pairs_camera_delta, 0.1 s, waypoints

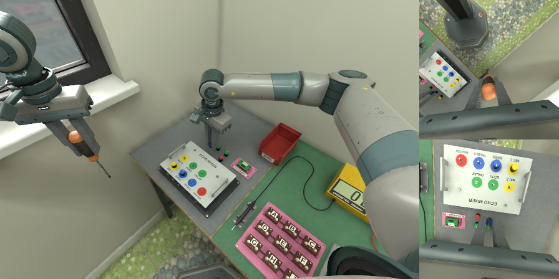R 8 18 717, 0 66 75, -72 -52 45, 18. L -312 24 473, 0 66 75, -98 16 -14, 29. Base. Head -12 49. Camera 630, 0 -66 -75

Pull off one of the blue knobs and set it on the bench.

R: position x=+5 y=+31 z=+51 rotation rx=+0.5 ry=-0.3 rz=+0.3 grip=-18 | L: position x=+0 y=+0 z=+0 rotation rx=+0.0 ry=+0.3 rz=-0.2 grip=-29 | base forward=+0 left=+0 turn_left=+0.0 | head pan=+0.1 tilt=+0.0
